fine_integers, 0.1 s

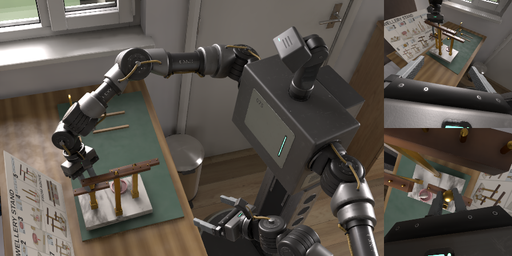R 657 -198 189, -16 40 -90, 93 37 0, 25. L 416 141 357, 33 -83 -46, -94 -30 -13, 110. Base. Camera 885 645 1503, -38 -53 -76, -87 49 9
65659,-19811,18889,-15445,-22816,-3434,2474,41582,14128,35675,18135,-14345,12185,11000,0,0,0

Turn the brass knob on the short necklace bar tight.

65571,-19914,18774,-19142,-20280,-4261,1494,41561,14061,35684,18137,-14351,12184,11000,0,-3,3
